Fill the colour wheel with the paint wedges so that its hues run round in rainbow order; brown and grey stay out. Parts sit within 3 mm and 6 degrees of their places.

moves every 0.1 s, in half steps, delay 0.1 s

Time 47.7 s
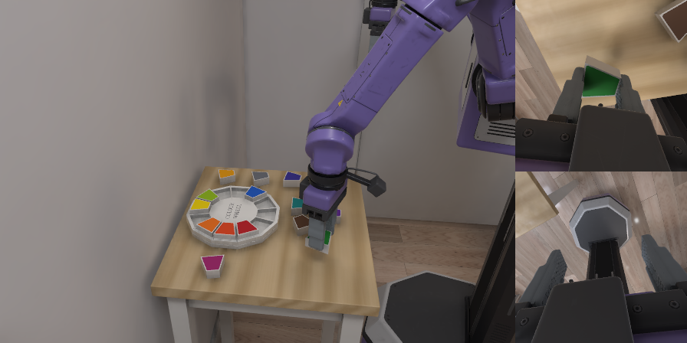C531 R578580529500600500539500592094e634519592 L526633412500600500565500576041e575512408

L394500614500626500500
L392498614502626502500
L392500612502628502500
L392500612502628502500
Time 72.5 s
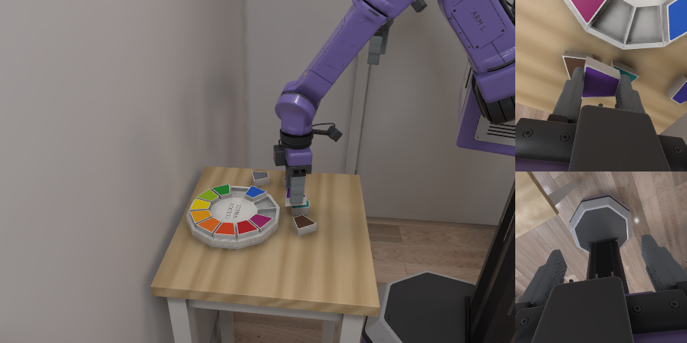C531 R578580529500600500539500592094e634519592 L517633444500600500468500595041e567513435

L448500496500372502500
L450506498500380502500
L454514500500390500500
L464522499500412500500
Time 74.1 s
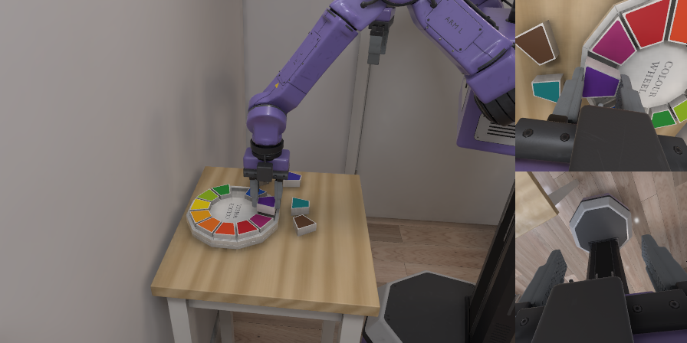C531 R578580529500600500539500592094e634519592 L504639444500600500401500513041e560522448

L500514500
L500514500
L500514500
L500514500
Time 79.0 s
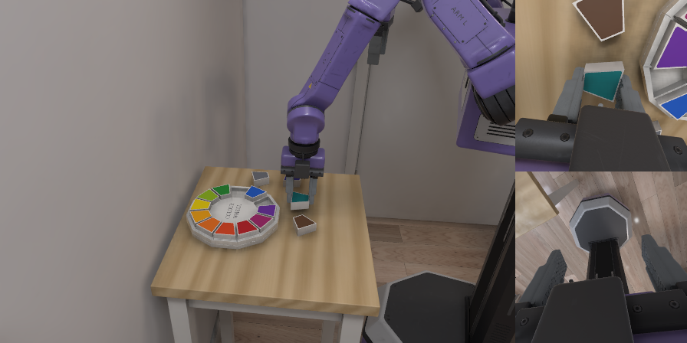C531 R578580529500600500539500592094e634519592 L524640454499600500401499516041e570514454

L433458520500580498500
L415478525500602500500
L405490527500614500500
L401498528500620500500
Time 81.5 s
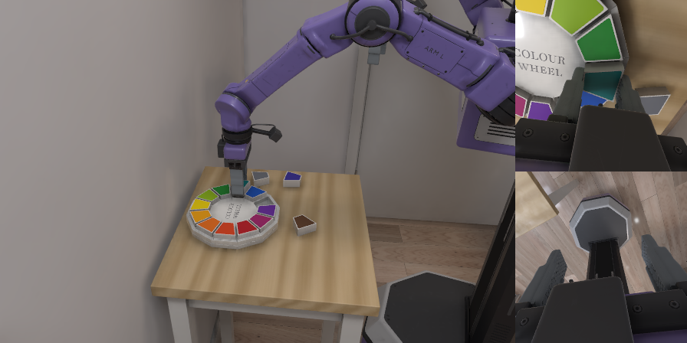C531 R578580529500600500539500592094e634519592 L487642465500600500512500599041e550536443

L500514500
L500512500
hold
hold
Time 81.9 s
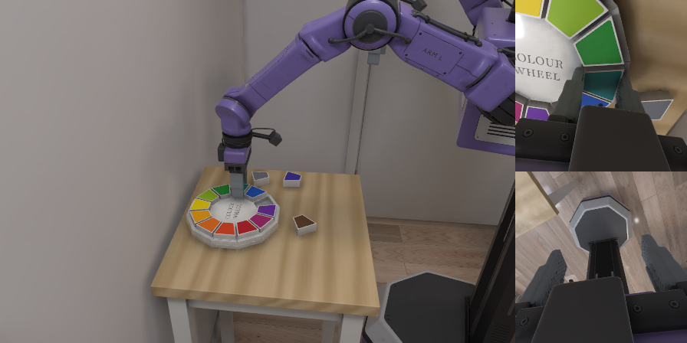C531 R578580529500600500539500592094e634519592 L487644465500600500512500599041e549537443

hold
L500500500500500500517
hold
hold
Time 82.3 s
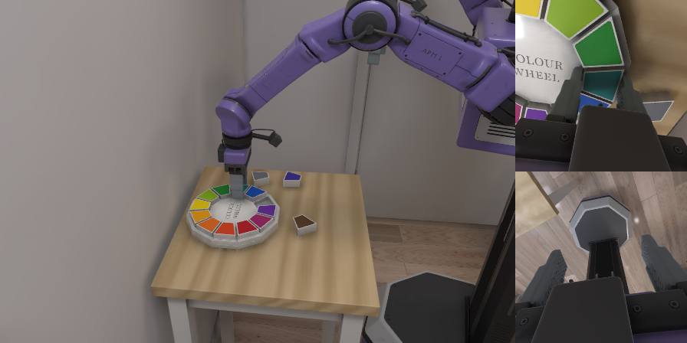C531 R578580529500600500539500592094e634519592 L487644465500600500512500599058e549537443

hold
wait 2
L502482500
L502464500500498500500
L512454506500488500500
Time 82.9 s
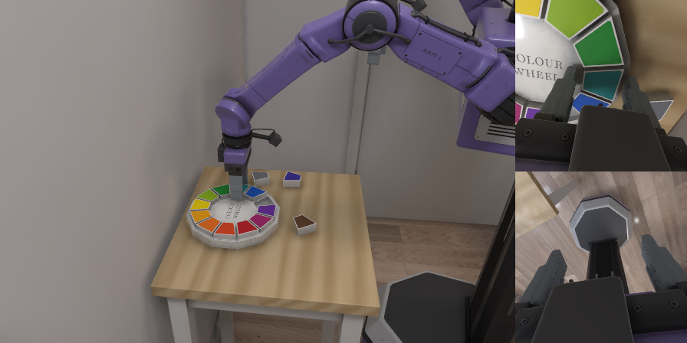C531 R578580529500600500539500592094e634519592 L487642465500600500512500599058e550536443

L524456513500472500500
L545468524500448500500e531454519
L561478534500426500500
L579490543500408500500
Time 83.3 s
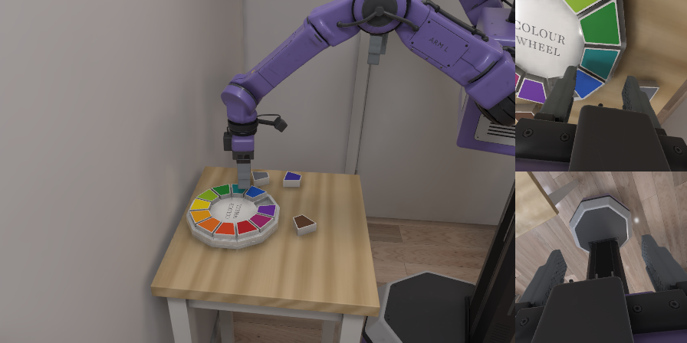C531 R578580529500600500539500592094e634519592 L493636469500600500487500599058e555529446

L586496549500396500500
L592498551500390500500
L592500551500388500500
L588508547502394500500
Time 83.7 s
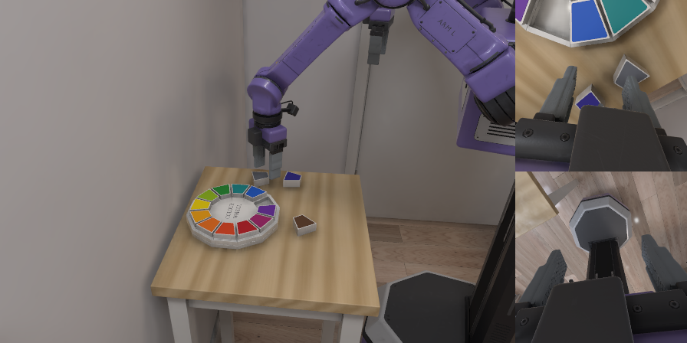C531 R578580529500600500539500592094e634519592 L508636477499600500431500573058e565521458

L581518543502404500500
L563526532502424498500
L545528524500444498500e519506531
L526520513500468498500e505506514
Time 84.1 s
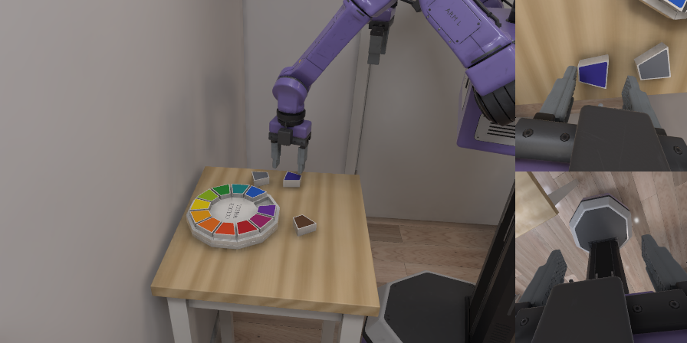C531 R578580530500600500539500592094e634519592 L520639483499600500405499531058e572520467

Le500502504
hold
hold
hold
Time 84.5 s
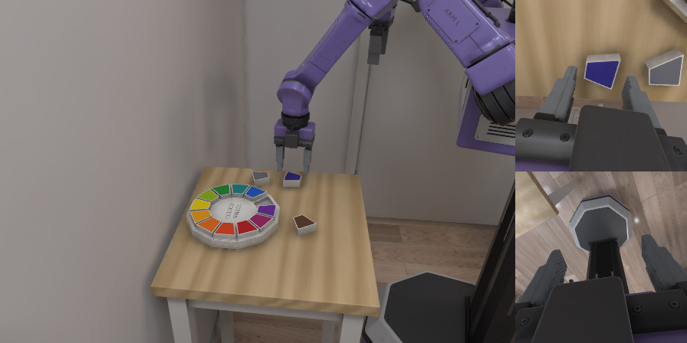C531 R578580529500600500539500592094e634519592 L522640484500600500403500525058e572520468

L500516502500502500500
L500530502500504500500
L500536502
L500530500
L500520500
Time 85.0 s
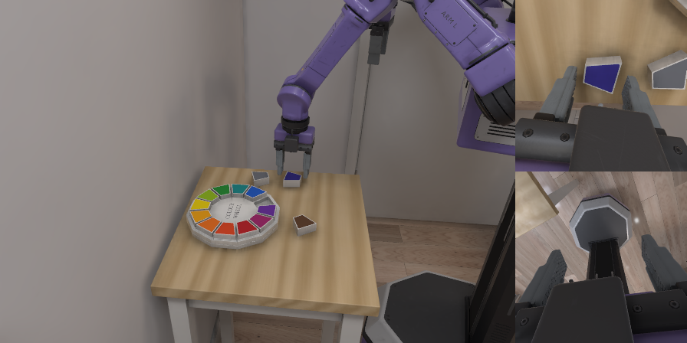C531 R578580529500600500539500592094e634519592 L522645484500600500404500527058e570524469

L502514500
L502508500
hold
hold
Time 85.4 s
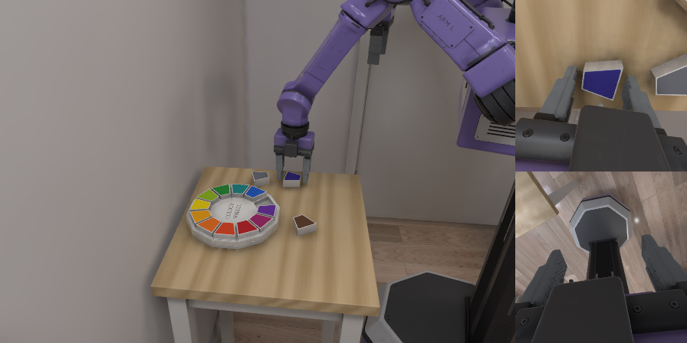C531 R578580529500600500539500592094e634519592 L522647484500600500404500527058e569525469

hold
L500500500500500500470
hold
hold
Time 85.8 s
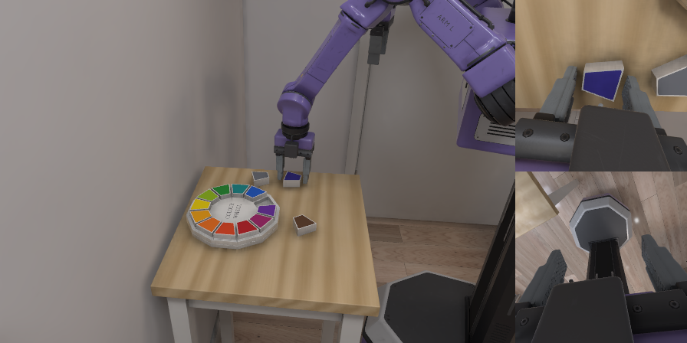C531 R578580529500600500539500592094e634519592 L522647484500600500404500527041e569525469

hold
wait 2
L500478500
L498456498500502500500
L496436494500514500500
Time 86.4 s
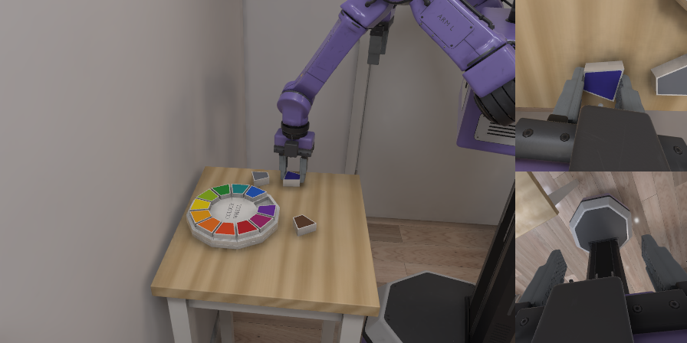C531 R578580529500600500539500592094e634519592 L522645484500600500404500527041e570523469

L493430486500532500500
L485440473500562500500
L475456461500586500500
L470478451500608500500
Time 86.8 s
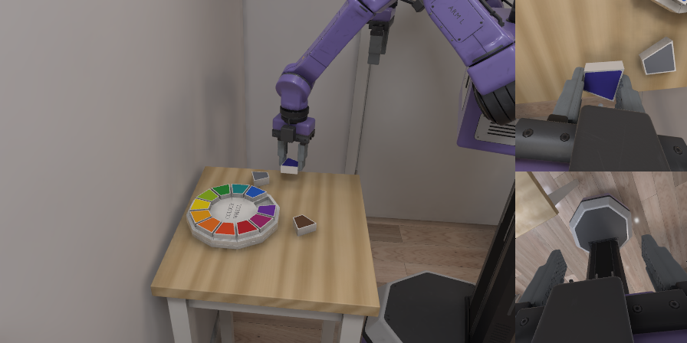C531 R578580530500600500539500592094e634519592 L520634481499600500416499554041e572516462

L466490445498622500500
L466498443498630500500
L464500443498632500500
L464500443500632500500
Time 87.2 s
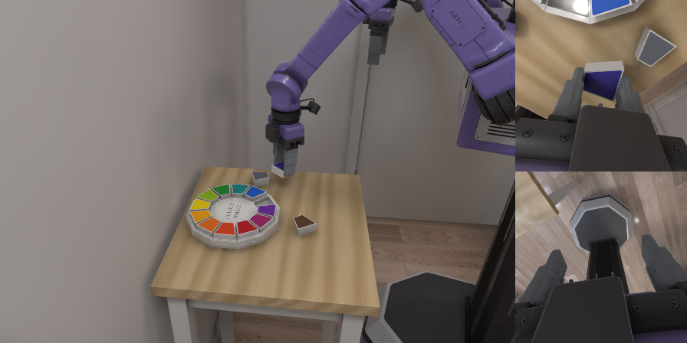C531 R578580529500600500539500592094e634519592 L514633471500600500474500597041e566516447

L464500443500632500500e464520399
L464500441500632500500
L464500443500632500500
L466506447500624502500
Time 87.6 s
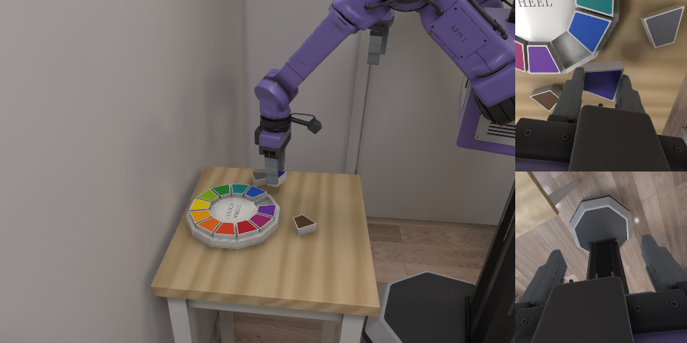C531 R578580529500600500539500592094e634519592 L508633461500600500550500587041e560520430

L470514453500612502500
L477522461498588502500
L483524471498566500500
L491518484498538500500
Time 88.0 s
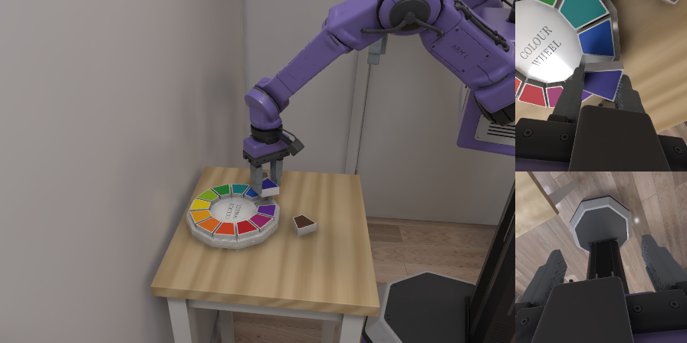C531 R578580529500600500539500592094e634519592 L503636454500600500589500546041e556526419

L496510494500518500500
hold
hold
hold
hold
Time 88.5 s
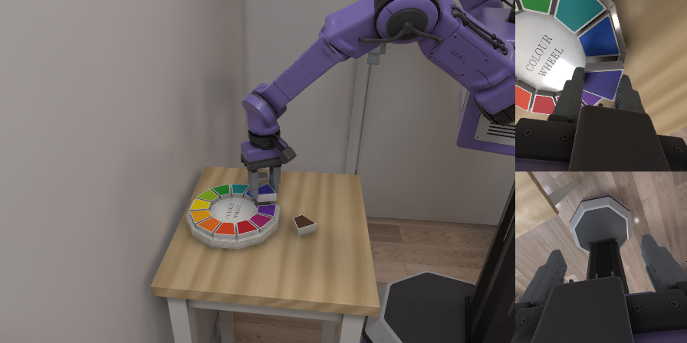C531 R578580529500600500539500592094e634519592 L503637453500600500592500539041e556528418

L500504500
L500508500500502500500
L500512500
L500512500
L500514500
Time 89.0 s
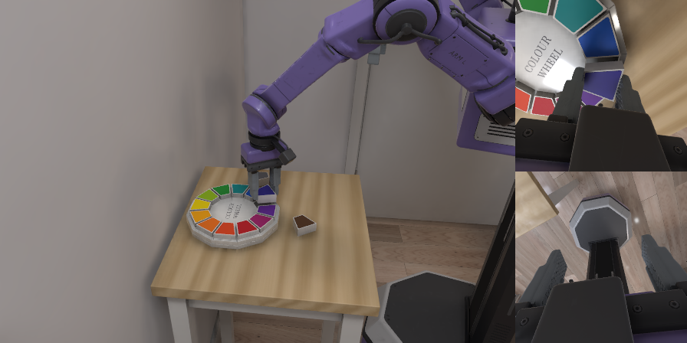C531 R578580529500600500539500592094e634519592 L503639453500600500593500538041e555528419

L502514500
L502514500
L500514500
L500514498
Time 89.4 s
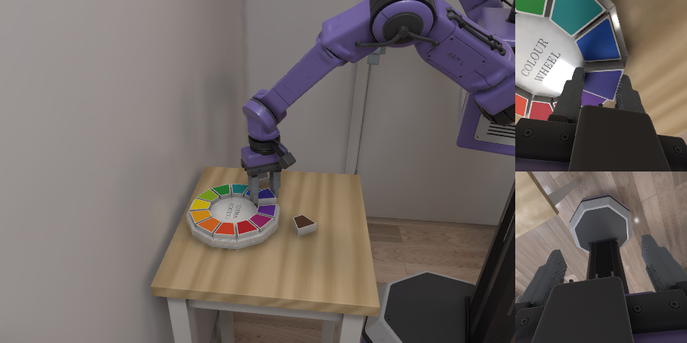C531 R578580529500600500539500592094e634519592 L503641453500600500593500538041e554530419

L500514500
L500514500
L500510500
L500506500
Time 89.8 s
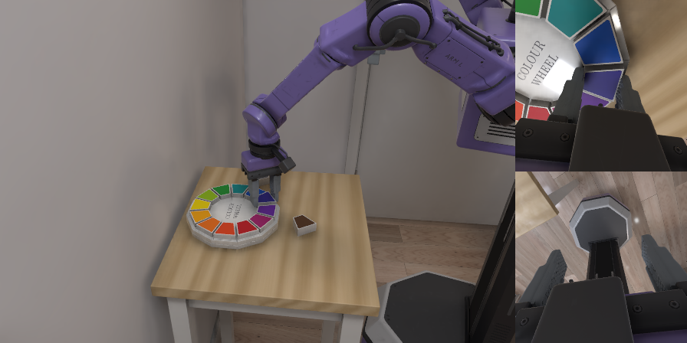C531 R578580529500600500539500592094e634519592 L503644453500600500593500538041e553531420

hold
hold
hold
L502500500500500500517
hold
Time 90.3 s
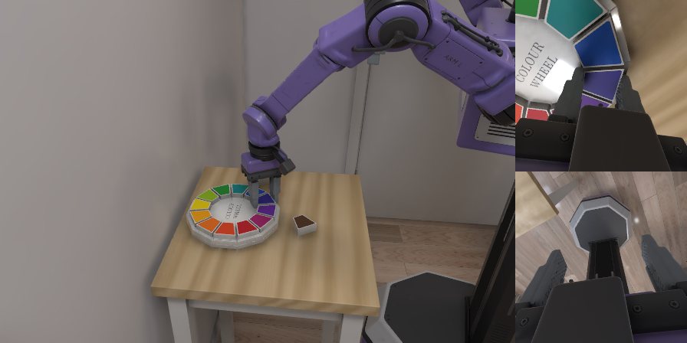C531 R578580529500600500539500592094e634519592 L503644453500600500593500538041e553531420

hold
hold
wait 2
L500478500e506492488
L500454498
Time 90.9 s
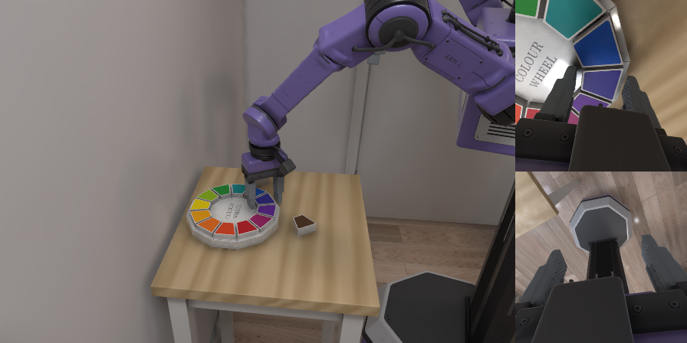C531 R578580529500600500539500592094e634519592 L503644453500600500593500538058e553531420

L506416486
L515390469500500500536
L528370439
L537366417
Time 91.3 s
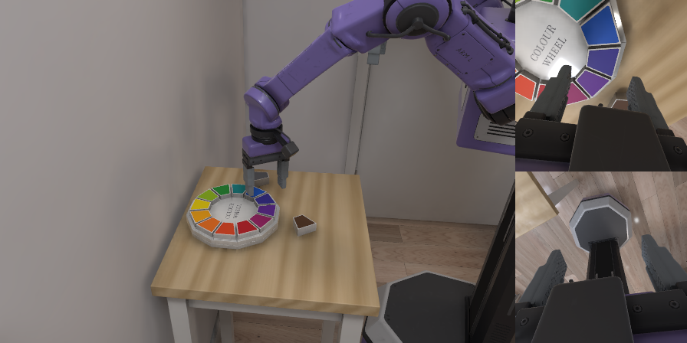C531 R578581530500600500539500592094e634519592 L505628449499600500593501538094e562522412

L539386411
L535416423e576472433
L524454451
L511480476
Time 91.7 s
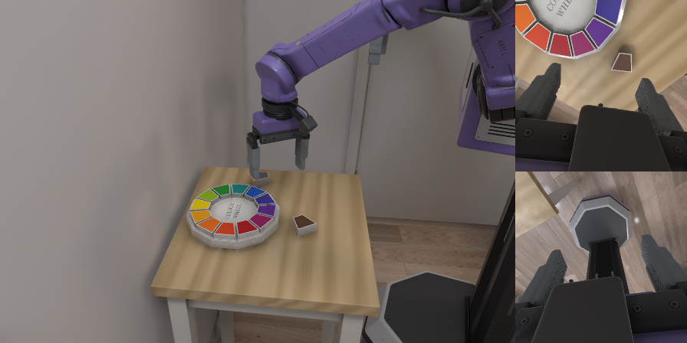C531 R579580529500600500539500592094e634519592 L511611436499600501593501538094e575516400

hold
L500500498
hold
hold
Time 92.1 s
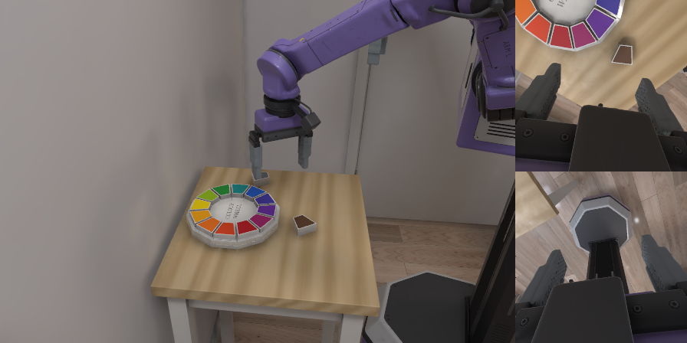C531 R578580530500600500539500592094e634519592 L511611435500600500593500538094e576516400

hold
hold
hold
hold
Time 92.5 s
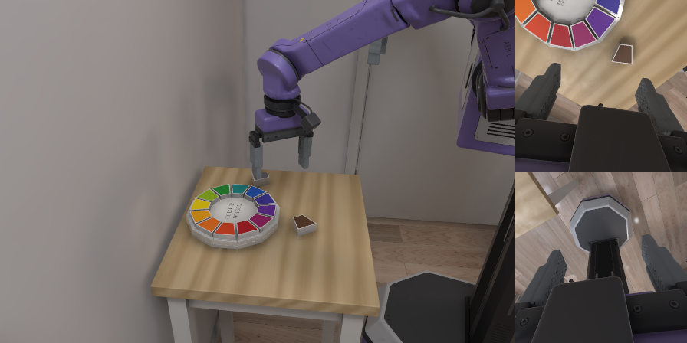C531 R578580529500600500539500592094e634519592 L511611435500600500593500538094e576516400

hold
hold
hold
hold
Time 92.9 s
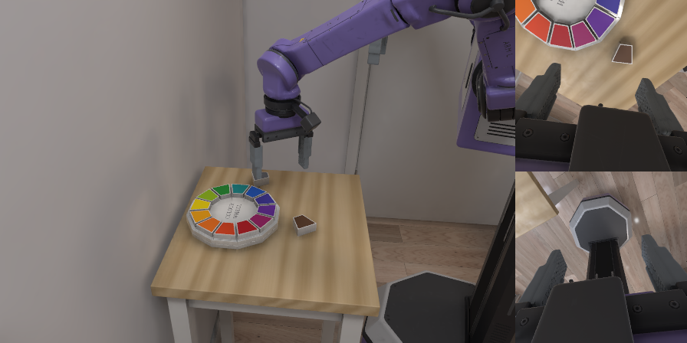C531 R578580529500600500539500592094e634519592 L511611435500600500593500538094e576516400

done
